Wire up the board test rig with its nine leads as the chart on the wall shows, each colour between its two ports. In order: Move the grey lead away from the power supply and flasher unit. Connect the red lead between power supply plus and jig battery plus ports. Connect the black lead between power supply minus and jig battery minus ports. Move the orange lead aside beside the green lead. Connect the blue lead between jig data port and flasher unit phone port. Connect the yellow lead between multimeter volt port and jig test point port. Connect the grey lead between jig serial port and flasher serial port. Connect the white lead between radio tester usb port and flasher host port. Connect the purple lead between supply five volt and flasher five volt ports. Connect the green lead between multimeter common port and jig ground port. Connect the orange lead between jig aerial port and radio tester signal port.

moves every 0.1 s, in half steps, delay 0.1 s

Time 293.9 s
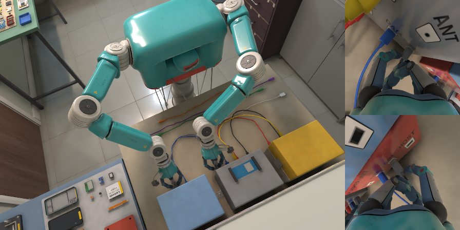C563 R470744291522582447468557575000t500524580i515500623m500495597r485500622e404657338 L517745309522583448534443425000t500476580i513500623m500505597r486500623e552676386

Li500500501
hold
Li499500500
Li498500498
Li498500497
R499496504 Li499500497
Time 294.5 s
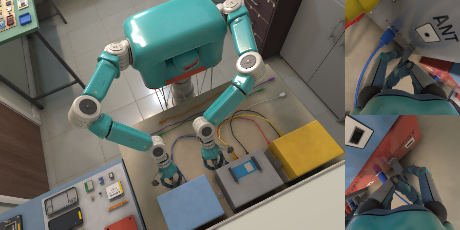C563 R470744291522582447468557575000t500524579i514500623m500495597r486500623e404657338 L517745309522582448534443425000t500476580i513500624m500505597r486500623e552675386

R497496506 Li499500497
Li499500498
R500496502 Li499500500
R500496502 Li499500502
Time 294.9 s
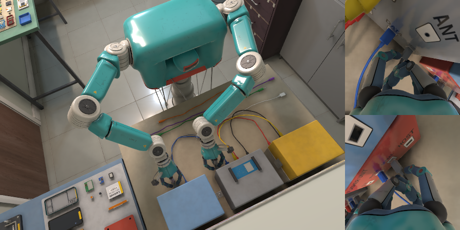C563 R470744292522582447468557575000t500524580i514500623m500495597r486500623e403657338 L517745309522582448534443425000t500476580i513500621m500505597r486500623e552676386

Li495500501
Ri493500500r507500500 Li494500500
Li495500501
Li497500500
Li499500500
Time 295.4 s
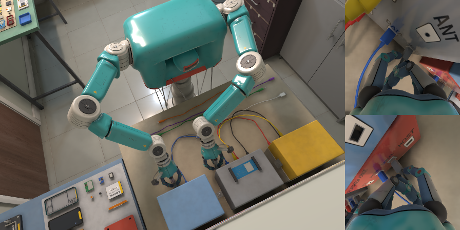C563 R470744292522582447468557575000t500524580i510500623m500495597r490500623e403657338 L517745309522583448534443425000t500476580i511500624m500505597r486500623e552675386

Ri496500500r503500500 Li501500498r502500500
Ri495500499r505500499 Li505500499r502500501
Ri493500499r507500499 Li507500500r503500501
Ri492500497r508500497 Li507500499
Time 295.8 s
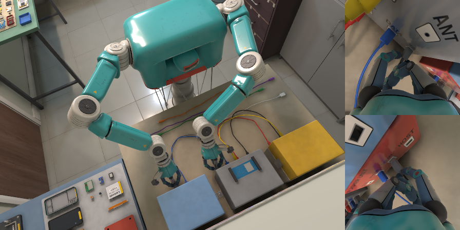C563 R470744292522582447468557575000t500524580i508500624m500495597r491500624e403657338 L517745309522582448534443425000t500476580i513500623m500505597r487500623e552675386

Ri491500496r509500496 Li501500499r501500499
Ri491500495r510500494 Li497500499r499500498
Li496500500r496500499
Li496500501r497500499
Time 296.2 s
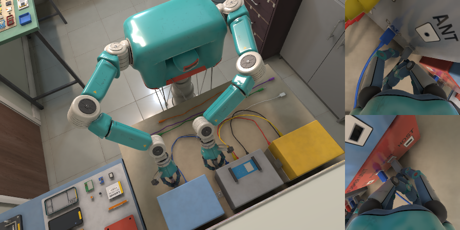C563 R470744292522582447468557575000t500524580i508500625m500495597r492500625e403657338 L517745309522582448534443425000t500476579i517500623m500505597r488500623e552676386

Lr499500500
hold
R500496498 Li498500499
R503494496 Li497500499
